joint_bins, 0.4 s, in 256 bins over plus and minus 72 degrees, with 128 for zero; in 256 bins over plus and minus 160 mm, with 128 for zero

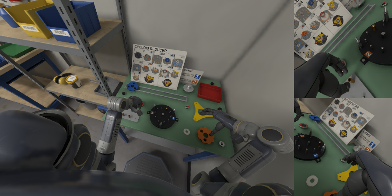R joints 34 9 1 117 48 -106 -39, 390 -237 128, 4 25 -97, 86 48 16, 96, tips 15 -12 123, 21 106 124, 4 106 125, -13 107 122, -28 104 102. L joints 20 -5 -17 121 9 -81 -15, 403 174 61, 0 0 -100, -97 24 0, 21, tips 15 -29 124, 24 -65 125, 6 -65 125, -10 -40 66, -22 -39 59. Torso joints 632. Base. Head 16 54. Camera 102 20 643, 57 16 -81, 28 -96 0

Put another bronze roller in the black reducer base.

128 128 128 128 128 128 128 255 128 128 128 128 128 128 128 128 128 128 128 128 128 128 128 128 128 128 128 128 128 127 56 128 128 128 128 128 128 128 128 128 128 128 128 128 128 128 128 128 128 128 128 128
